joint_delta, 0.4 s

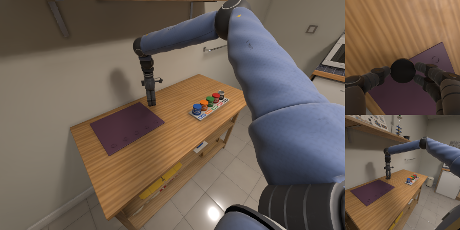R joints 113 26 -125 81 -70 24 -23, 901 -224 103, -2 0 -100, -97 25 1, 52, tips 0 -38 177, 15 36 178, -15 36 178. Torso joints 621. Base. Head -24 40. Camera 135 -39 626, 70 -31 -64, -41 -91 0

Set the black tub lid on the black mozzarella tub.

R529563455515505505386485t500503500i500498500m500497500 B500500500
